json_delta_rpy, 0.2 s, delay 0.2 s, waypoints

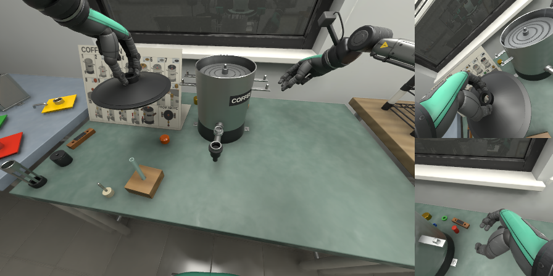R 731 -255 909, 4 57 -82, 96 -24 -12, 38, tips 15 21 124, 24 73 125, 7 74 125, -10 40 66, -22 39 59. L 566 208 1013, 2 0 -100, -99 12 -2, 31, tips 15 -22 124, 23 -67 125, 5 -68 125, -10 -43 56, -22 -41 51. Base. Head 2 30. Camera 210 3 1168, 69 3 -72, 3 -100 -1

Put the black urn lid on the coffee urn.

{"right": {"position": {"x": -0.6, "y": -0.2, "z": 0.0}, "rotation": {"roll": -0.4, "pitch": 0.1, "yaw": -0.3}, "thumb": {"thumb_x": 0.1, "thumb_y": 0.6, "thumb_z": 0.0}, "index": {"index_x": 0.0, "index_y": 0.1, "index_z": 0.0}, "middle": {"middle_x": 0.0, "middle_y": 0.1, "middle_z": 0.0}, "ring": {"ring_x": -0.1, "ring_y": 0.6, "ring_z": -0.5}, "little": {"little_x": 0.6, "little_y": 0.3, "little_z": -0.8}}, "left": {"position": {"x": 40.0, "y": -84.7, "z": 54.7}, "rotation": {"roll": 0.1, "pitch": -0.7, "yaw": 0.6}, "grip": 0.17, "thumb": {"thumb_x": 3.0, "thumb_y": -28.5, "thumb_z": -8.9}, "index": {"index_x": -1.5, "index_y": 13.5, "index_z": -3.8}, "middle": {"middle_x": 0.4, "middle_y": 13.3, "middle_z": -4.9}, "ring": {"ring_x": -0.3, "ring_y": -0.3, "ring_z": -0.4}, "little": {"little_x": 0.4, "little_y": 0.0, "little_z": 0.0}}, "base": {"forward": 0.2, "left": 0.4, "turn_left": 0.0}}
